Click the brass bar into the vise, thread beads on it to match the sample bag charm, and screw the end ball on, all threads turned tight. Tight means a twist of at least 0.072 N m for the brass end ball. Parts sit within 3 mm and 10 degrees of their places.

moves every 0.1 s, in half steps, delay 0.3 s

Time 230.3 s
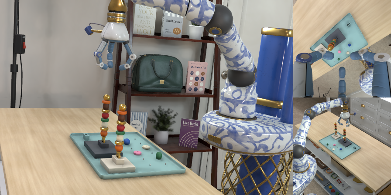C510 R476534553500600500569500572044t500470633i526515632m474515633e556487558

done
